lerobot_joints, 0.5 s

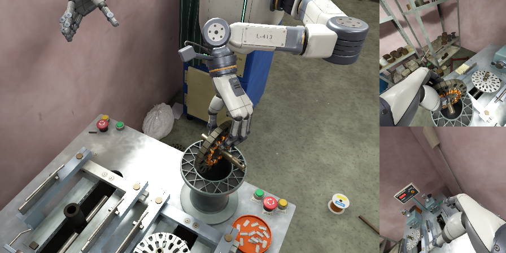R joints -30 77 49 141 -126 53 -59, 438 -226 386, 61 69 -39, 74 -67 -5, 96, tips 15 -12 123, 21 106 124, 4 106 125, -13 107 122, -28 104 102. L joints 102 37 -95 105 61 -106 143, 514 174 281, 35 -10 -93, -28 -96 0, 20, tips 16 -31 124, 22 -66 125, 3 -65 125, -12 -64 122, -27 -63 109. Torso joints 627. Camera 945 332 843, -58 -31 -76, -49 87 2
{"right_j1.pos": -30.0, "right_j2.pos": 77.5, "right_j3.pos": 48.8, "right_j4.pos": 141.3, "right_j5.pos": -125.8, "right_j6.pos": 52.7, "right_j7.pos": -58.8, "right_grip.pos": 100, "right_thumb_x.pos": 15.0, "right_thumb_y.pos": -12.0, "right_thumb_z.pos": 123.1, "right_index_x.pos": 21.1, "right_index_y.pos": 105.6, "right_index_z.pos": 124.2, "right_middle_x.pos": 4.0, "right_middle_y.pos": 106.3, "right_middle_z.pos": 125.3, "right_ring_x.pos": -12.5, "right_ring_y.pos": 106.7, "right_ring_z.pos": 121.6, "right_little_x.pos": -28.1, "right_little_y.pos": 104.3, "right_little_z.pos": 102.2, "left_j1.pos": 102.3, "left_j2.pos": 36.6, "left_j3.pos": -95.1, "left_j4.pos": 104.6, "left_j5.pos": 60.8, "left_j6.pos": -106.4, "left_j7.pos": 142.6, "left_grip.pos": 21, "left_thumb_x.pos": 16.3, "left_thumb_y.pos": -30.8, "left_thumb_z.pos": 123.5, "left_index_x.pos": 21.5, "left_index_y.pos": -65.8, "left_index_z.pos": 125.3, "left_middle_x.pos": 3.3, "left_middle_y.pos": -65.3, "left_middle_z.pos": 124.8, "left_ring_x.pos": -12.2, "left_ring_y.pos": -64.4, "left_ring_z.pos": 121.8, "left_little_x.pos": -27.3, "left_little_y.pos": -63.1, "left_little_z.pos": 109.4, "t1.pos": 627.2}

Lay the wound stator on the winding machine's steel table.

{"right_j1.pos": -30.1, "right_j2.pos": 77.0, "right_j3.pos": 48.8, "right_j4.pos": 141.5, "right_j5.pos": -126.0, "right_j6.pos": 52.7, "right_j7.pos": -59.1, "right_grip.pos": 100, "right_thumb_x.pos": 14.9, "right_thumb_y.pos": -12.0, "right_thumb_z.pos": 123.1, "right_index_x.pos": 21.1, "right_index_y.pos": 105.6, "right_index_z.pos": 124.3, "right_middle_x.pos": 3.9, "right_middle_y.pos": 106.3, "right_middle_z.pos": 125.3, "right_ring_x.pos": -12.6, "right_ring_y.pos": 106.7, "right_ring_z.pos": 121.6, "right_little_x.pos": -28.2, "right_little_y.pos": 104.3, "right_little_z.pos": 102.2, "left_j1.pos": 111.2, "left_j2.pos": 30.1, "left_j3.pos": -99.2, "left_j4.pos": 105.3, "left_j5.pos": 66.7, "left_j6.pos": -104.8, "left_j7.pos": 142.9, "left_grip.pos": 5, "left_thumb_x.pos": 18.7, "left_thumb_y.pos": -65.1, "left_thumb_z.pos": 107.4, "left_index_x.pos": 20.4, "left_index_y.pos": -44.2, "left_index_z.pos": 117.2, "left_middle_x.pos": 4.0, "left_middle_y.pos": -55.1, "left_middle_z.pos": 120.7, "left_ring_x.pos": -11.9, "left_ring_y.pos": -59.1, "left_ring_z.pos": 119.5, "left_little_x.pos": -27.2, "left_little_y.pos": -63.1, "left_little_z.pos": 109.4, "t1.pos": 628.6}
